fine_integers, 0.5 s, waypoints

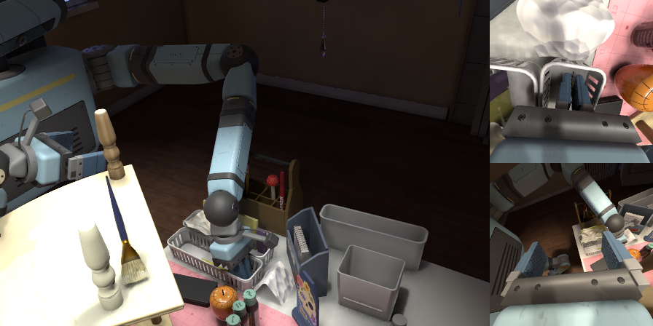R 426 -92 384, 10 94 -32, 99 -13 -8, 94. L 646 66 25, 26 -7 -96, -2 -100 7, 6. Camera 1087 -511 807, -48 68 -55, 84 54 -7
42555,-9159,38375,-15753,-13027,-10484,9400,64562,6604,2544,30460,-194,4004,649

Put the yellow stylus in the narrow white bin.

42518,-9155,38407,-15750,-13032,-10490,9400,66811,9072,16591,30517,-289,7340,0
